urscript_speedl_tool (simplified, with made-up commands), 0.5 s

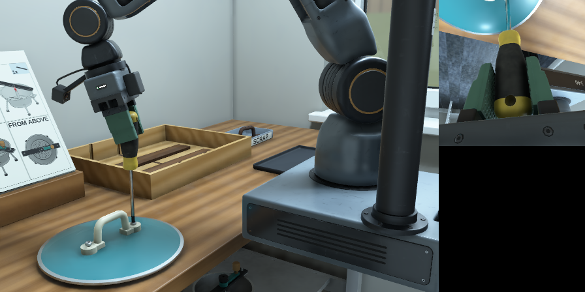R -158 169 753, 28 96 -2, 8 0 100, 32. Base. Camera 368, 0 25 97, 100 1 0

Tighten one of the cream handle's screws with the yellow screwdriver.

speedl(in_tool([-0.003, 0.003, 0.001, 0.59, 0.00, 1.93]), a=5)
rq_move(196)
set_base([0.000, 0.000, 0.000])
